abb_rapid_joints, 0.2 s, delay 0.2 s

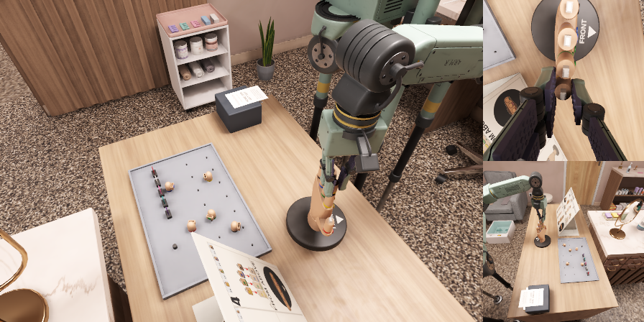R joints -106 109 71 102 67 103 -67, 512 355 210, 1 0 -100, -91 41 -1, 15. Torso joints 610. Base. Camera 815 594 658, -30 -61 -74, -88 47 -3
MoveAbsJ [-106.4,108.7,70.5,102.1,67.1,103.5,-67.4], vmax, fine, tool0;
g_MoveTo 15.0;
Set_torso [610.2];
Set_base [0.0,0.0,0.0];

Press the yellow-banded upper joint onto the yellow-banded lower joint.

MoveAbsJ [-106.7,107.6,71.7,103.5,68.2,102.3,-67.7], vmax, fine, tool0;
g_MoveTo 0.3;
Set_base [-0.1,0.1,0.0];
